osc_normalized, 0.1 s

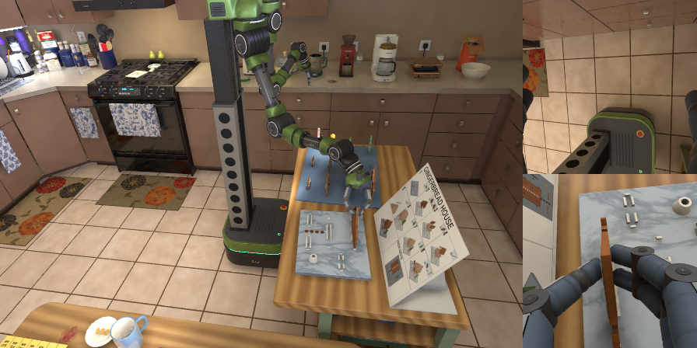R 527 -739 127, -5 -74 -67, -100 3 4, 2, tips 0 -12 145, 12 8 146, -12 8 146. L 230 545 159, -28 35 -89, 93 -13 -35, 126, tips 0 75 145, 12 -74 147, -12 -74 147. Base. Camera 388 -1669 942, -17 80 -57, 98 17 -6

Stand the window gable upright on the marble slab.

[0.000, 0.000, 0.000, 0.000, 0.000, 0.000, 0.99, 0.000, -0.064, 0.024, 0.000, 0.059, 0.025, 0.000, 0.059, 0.025, 0.000, 0.000, 0.000, 0.000, 0.000, 0.000, -1.00, 0.000, 0.000, 0.000, 0.000, 0.000, 0.000, 0.000, 0.000, 0.000, 0.000, 0.000, 0.000]
